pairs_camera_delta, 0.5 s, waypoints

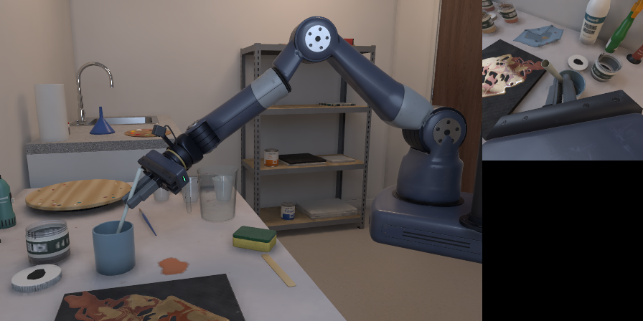R -234 85 796, -64 63 -44, -76 -40 51, 7. Camera 390, -1 -98 -20

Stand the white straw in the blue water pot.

position x=+1 y=+19 z=+4 rotation rx=+0.0 ry=+0.1 rz=+0.0 grip=+27
